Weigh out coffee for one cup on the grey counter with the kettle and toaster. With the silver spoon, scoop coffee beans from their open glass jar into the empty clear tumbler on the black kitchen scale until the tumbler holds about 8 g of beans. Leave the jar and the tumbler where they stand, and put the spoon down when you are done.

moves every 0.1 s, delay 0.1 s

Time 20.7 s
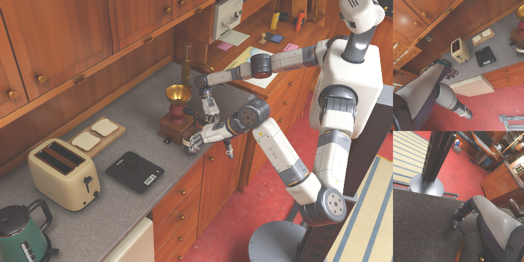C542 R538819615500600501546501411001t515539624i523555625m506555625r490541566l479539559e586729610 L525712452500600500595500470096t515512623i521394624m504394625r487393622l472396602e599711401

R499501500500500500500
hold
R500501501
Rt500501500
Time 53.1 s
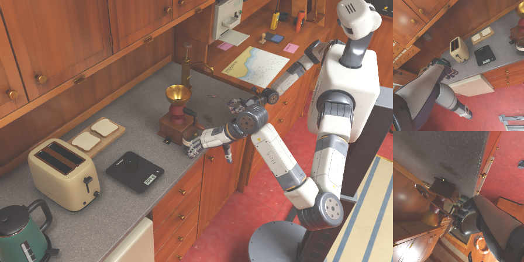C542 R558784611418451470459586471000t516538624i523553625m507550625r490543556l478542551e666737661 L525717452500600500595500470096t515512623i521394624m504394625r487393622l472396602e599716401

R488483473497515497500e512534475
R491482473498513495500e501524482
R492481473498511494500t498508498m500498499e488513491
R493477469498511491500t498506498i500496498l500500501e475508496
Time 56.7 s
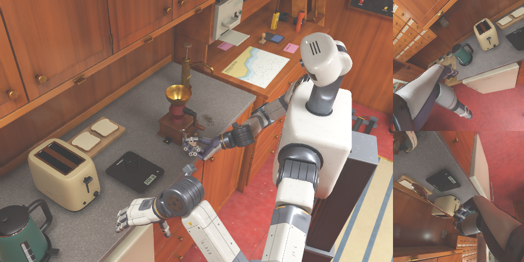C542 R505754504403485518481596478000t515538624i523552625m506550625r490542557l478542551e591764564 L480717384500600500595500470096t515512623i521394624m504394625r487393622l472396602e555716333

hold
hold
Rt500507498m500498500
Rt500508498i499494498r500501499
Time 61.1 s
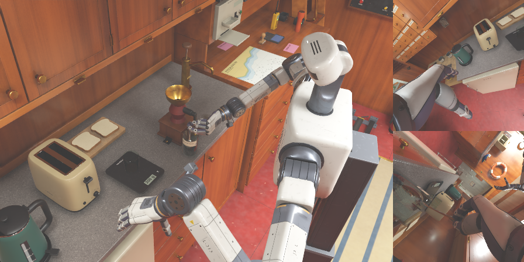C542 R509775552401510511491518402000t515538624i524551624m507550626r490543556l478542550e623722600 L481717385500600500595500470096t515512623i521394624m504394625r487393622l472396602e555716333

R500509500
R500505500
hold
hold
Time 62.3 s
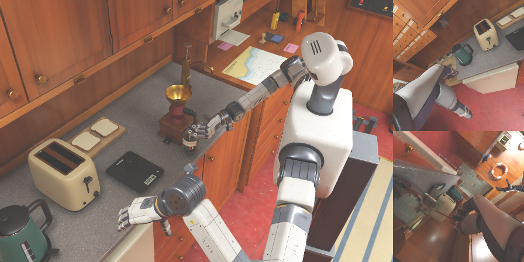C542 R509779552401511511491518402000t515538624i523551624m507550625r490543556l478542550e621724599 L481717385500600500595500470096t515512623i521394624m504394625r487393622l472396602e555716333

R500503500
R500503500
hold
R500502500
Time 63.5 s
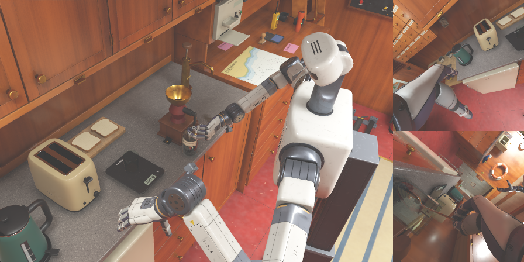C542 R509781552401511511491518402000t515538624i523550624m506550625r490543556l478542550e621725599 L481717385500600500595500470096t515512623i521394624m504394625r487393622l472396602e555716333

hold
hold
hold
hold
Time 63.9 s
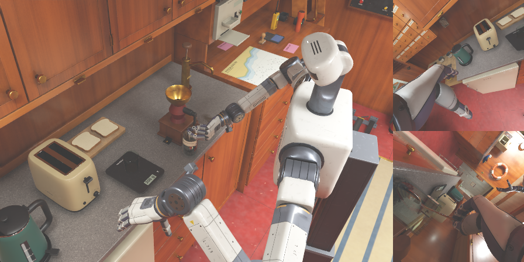C542 R509781552401511511491518402000t515538624i523551624m507551625r490543556l478542550e621725599 L481717385500600500595500470096t515512623i521394624m504394625r487393622l472396602e555716333

hold
hold
hold
hold
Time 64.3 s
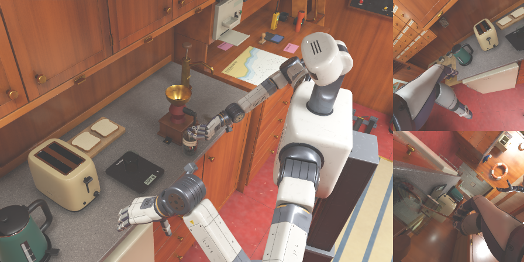C542 R509781552401511511491518402000t515538624i523551624m507551625r490543556l478542550e621725599 L481717385500600500595500470096t515512623i521394624m504394625r487393622l472396602e555716333

hold
hold
hold
hold
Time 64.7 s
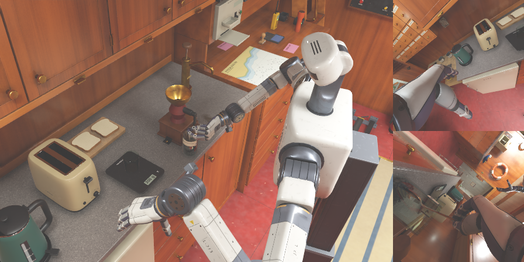C542 R509781552401511511491518402000t515538624i523551624m507551625r490543556l478542550e621725599 L481717385500600500595500470096t515512623i521394624m504394625r487393622l472396602e555716333

hold
hold
hold
hold
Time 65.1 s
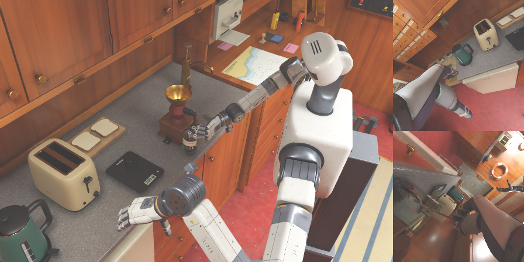C542 R509781552401511511491518402000t515538624i523551624m507551625r490543556l478542550e621725599 L481717385500600500595500470096t515512623i521394624m504394625r487393622l472396602e555716333

hold
hold
hold
hold
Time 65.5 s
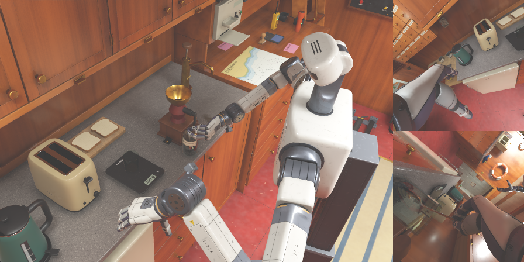C542 R509781552401511511491518402000t515538624i523551624m507551625r490543556l478542550e621725599 L481717385500600500595500470096t515512623i521394624m504394625r487393622l472396602e555716333

hold
hold
hold
hold
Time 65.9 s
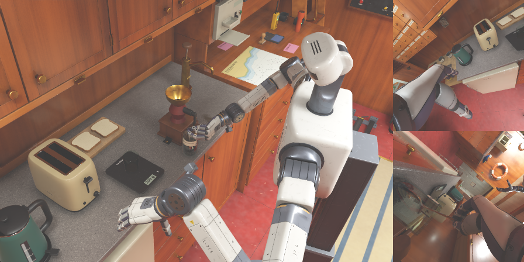C542 R509781552401511511491518402000t515538624i523551624m507551625r490543556l478542550e621725599 L481717385500600500595500470096t515512623i521394624m504394625r487393622l472396602e555716333

hold
hold
hold
hold
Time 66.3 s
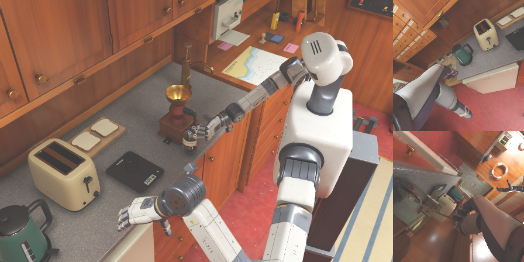C542 R509781552401511511491518402000t515538624i523551624m507551625r490543556l478542550e621725599 L481717385500600500595500470096t515512623i521394624m504394625r487393622l472396602e555716333

hold
hold
hold
hold
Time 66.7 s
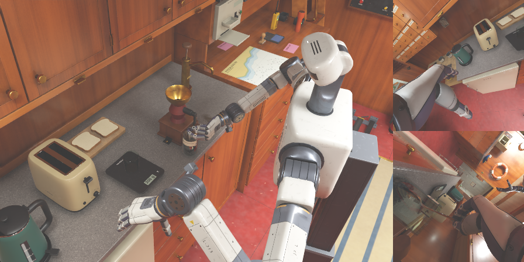C542 R509781552401511511491518402000t515538624i523551624m507551625r490543556l478542550e621725599 L481717385500600500595500470096t515512623i521394624m504394625r487393622l472396602e555716333

hold
hold
hold
Rt503509498m499494497
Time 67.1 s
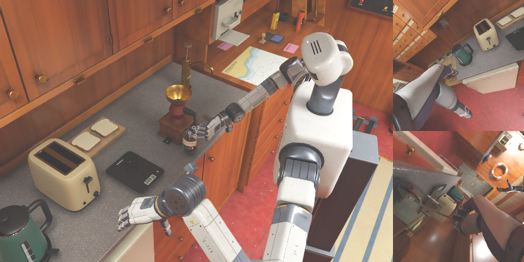C542 R509781552401511511491518402000t515538624i523551624m507551625r490543556l478542550e621725599 L481717385500600500595500470096t515512623i521394624m504394625r487393622l472396602e555716333

hold
hold
hold
hold
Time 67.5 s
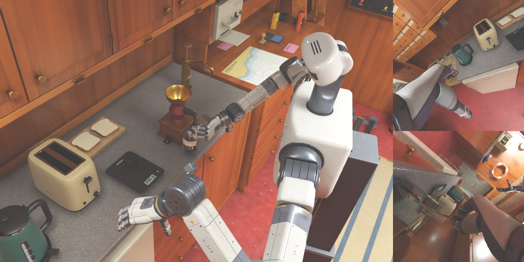C542 R509781552401511511491518402000t515538625i523551624m506551625r490543556l478542550e621725599 L481717385500600500595500470096t515512623i521394624m504394625r487393622l472396602e555716333

hold
hold
hold
hold
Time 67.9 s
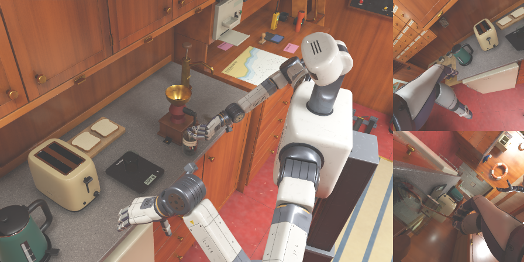C542 R509781552401511511491518402000t515538625i523551624m506551625r490543556l478542550e621725599 L481717385500600500595500470096t515512623i521394624m504394625r487393622l472396602e555716333

R501500505
R502500509502500500500
R503500512505500499500
R502502510507500498500
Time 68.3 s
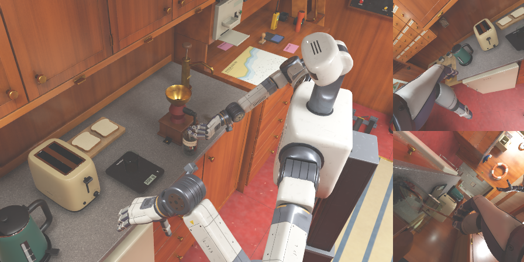C542 R509781553401511511491519402000t515538625i523551624m506550625r490543556l478542550e621724599 L481717385500600500595500470096t515512623i521394624m504394625r487393622l472396602e555716333

R501504505511500498500
R500506499514500497500
R499508492515500497500t502510497m500496498
R498508488514500497500
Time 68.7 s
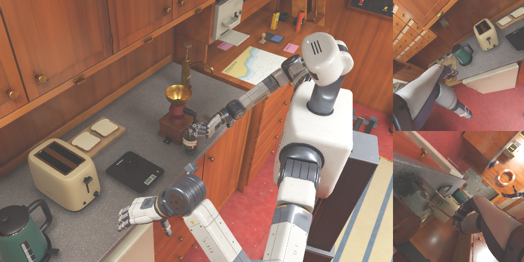C542 R509782555401511512492532406000t516537625i523551624m506548624r490543556l478542550e622723599 L481717385500600500595500470096t515512623i521394624m504394625r487393622l472396602e555716333

R498508486514500497500
R498508486514500497500t501511496m500498499
R498506486514500497500
R497502486514500497500
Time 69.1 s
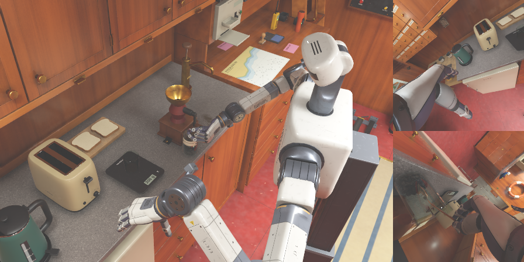C542 R509784551402512514493549413000t515537625i523551624m506549625r490543556l478542550e626733595 L481717385500600500595500470096t515512623i521394624m504394625r487393622l472396602e555716333

R497499485515500497500
R497496483515500497500e500529481
R497495482516500497500e496529480
R497496481517501497500e492527480
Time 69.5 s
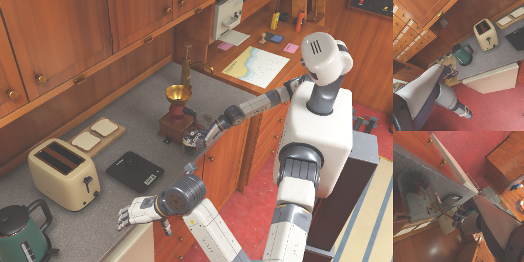C542 R508784545402513516496565424000t515537625i523551624m507550625r490543556l478542550e627744588 L481717385500600500595500470096t515512623i521394624m504394625r487393622l472396602e555716333

R496498481518501497500e487525481
R496501480519500497500e484525479
R496504481520500496500
R497505482521500496500
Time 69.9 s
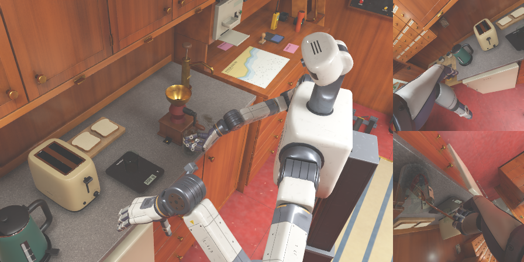C542 R506784538403512520498581442000t515538624i523551624m507550625r490543556l478542550e623754581 L481717385500600500595500470096t515512623i521394624m504394625r487393622l472396602e555716333

R497507484521500496500
R497508485521500496500
R498510487521500496500
R498510489521500496500
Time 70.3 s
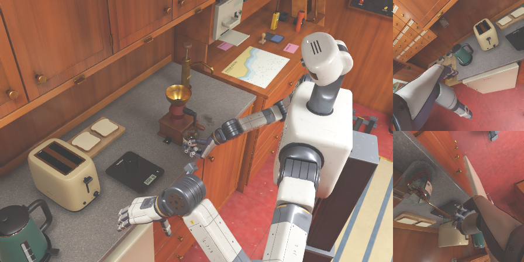C542 R505786532403511523503594466000t515538624i523551624m507550625r490543556l478542550e615762573 L481717385500600500595500470096t515512623i521394624m504394625r487393622l472396602e555716333

R499510492520500496500
R499510493520501496500
R499509495521501496500
R499508496521500496500
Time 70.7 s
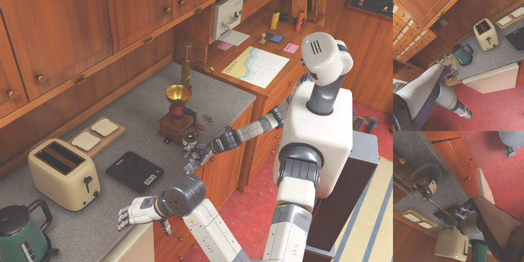C542 R505790529404509526508599493000t516538624i523552625m507549625r490543556l478542550e609767566 L481717385500600500595500470096t515512623i521394624m504394625r487393622l472396602e555716333

R500506499520500496500
R500506500518500497500t499509497
R501504501514500498500
R500502501510500498500
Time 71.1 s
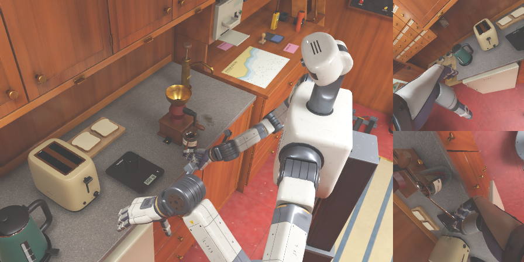C542 R505792528404506528512597519000t516538624i524553625m507549625r490543556l478542550e604769562 L481717385500600500595500470096t515512623i521394624m504394625r487393622l472396602e555716333

hold
R500501500502500499500
hold
hold
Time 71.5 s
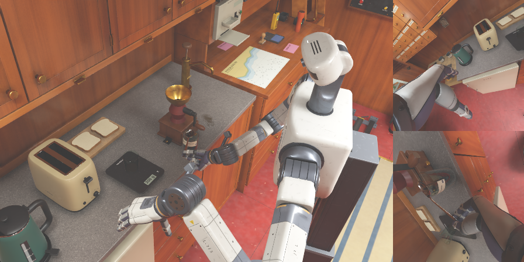C542 R505793528404506528514595528000t516538624i524553625m507549625r490543556l478542550e603769561 L481717385500600500595500470096t515512623i521394624m504394625r487393622l472396602e555716333

hold
hold
hold
R500488500493500502500e505500503
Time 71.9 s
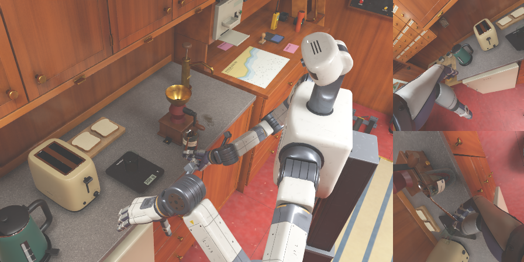C542 R505793528404506528514595528000t516538624i524553625m507549625r490543556l478542550e603769561 L481717385500600500595500470096t515512623i521394624m504394625r487393622l472396602e555716333

R500477499486499504500
R501468499481499505500t498510497i498494498m500498499
R501469500480499505500
R501470501480499504500
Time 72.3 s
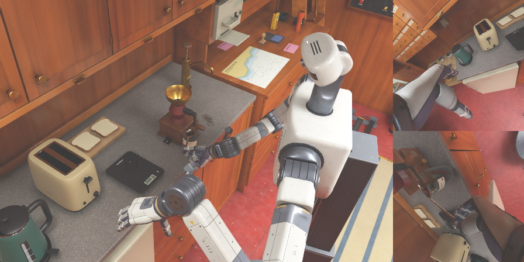C542 R505786528404506527510599514000t516538624i523553625m507549625r490543556l478542550e605768563 L481717385500600500595500470096t515512623i521394624m504394625r487393622l472396602e555716333

R501472503480499504500
R501475505480500504500
R501478508480500504500
R502479509480500504500
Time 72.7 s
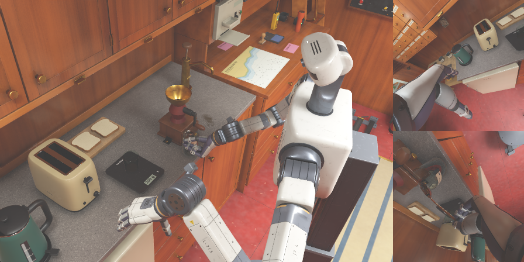C542 R505775529403508524505599487000t515538625i523553625m507549625r490543556l478542550e608765569 L481717385500600500595500470096t515512623i521394624m504394625r487393622l472396602e555716333

R502480510480500504500
R502480510480500504500
R501480510480500504500m499499500e518487515
R502481510480500504500e518486514
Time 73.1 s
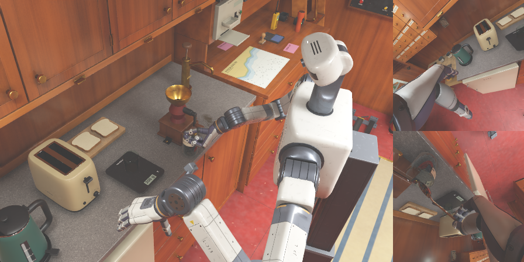C542 R506768532403510522500592461000t515538625i523553625m507549625r490543556l478542550e613760575 L481717385500600500595500470096t515512623i521394624m504394625r487393622l472396602e555716333

R502482510480500504500e519485514
R502485512480500504500e520483516
R502488514480500504500t499509497m500497498e522482515
R503493516480500504500e524480515
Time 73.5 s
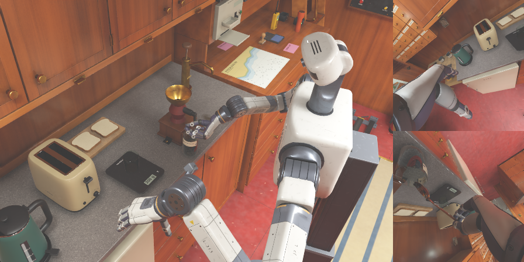C542 R506761536402510519496578438000t515538624i523553625m506550625r490543556l478542550e620754581 L481717385500600500595500470096t515512623i521394624m504394625r487393622l472396602e555716333

R503496517480499504500e524477515
R503499518480499504500e523474516
R503500519480500504500e520471517
R503501518480500504500e515466520
